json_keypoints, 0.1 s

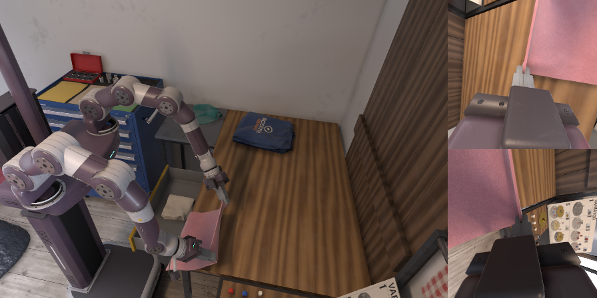R 604 -158 916, 78 25 -58, 60 -1 80, 3. L 609 103 916, 53 -46 -71, -80 1 -60, 3. Base. Camera 717 -688 1865, -12 76 -64, 98 18 3
{"right": {"points": [510.6, -188.0, 985.0, 596.7, -157.5, 906.3, 610.5, -157.7, 924.7]}, "left": {"points": [545.2, 158.4, 1002.0, 599.5, 103.5, 909.4, 617.8, 103.3, 923.1]}, "base": [0.0, 0.0, 0.000]}

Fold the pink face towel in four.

{"right": {"points": [520.8, -190.9, 982.6, 608.7, -160.1, 906.2, 620.5, -160.3, 922.3]}, "left": {"points": [555.9, 154.6, 1000.4, 612.7, 100.5, 909.0, 628.6, 100.4, 921.2]}, "base": [0.0, -0.3, 0.000]}
